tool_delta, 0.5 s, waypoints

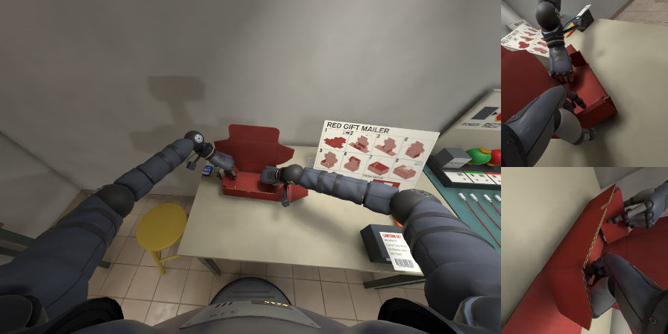R 97 653 457, 23 87 44, -96 12 27, 0, tips 21 34 107, 20 47 104, 6 46 63, -10 44 57, -22 42 50. L -107 607 448, 0 100 0, -99 0 13, 29, tips 15 -18 125, 16 -78 126, 6 -45 63, -10 -43 56, -22 -41 51. Base. Head 0 50. Camera 1442, 0 76 64, 100 0 0

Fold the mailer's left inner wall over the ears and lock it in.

R508497517499501501500t500524484i503487490m500499500r500498499l501500500 L497500502500500501482t500488498i500513497m500501505r500501504l501501503 B500500500 E500500
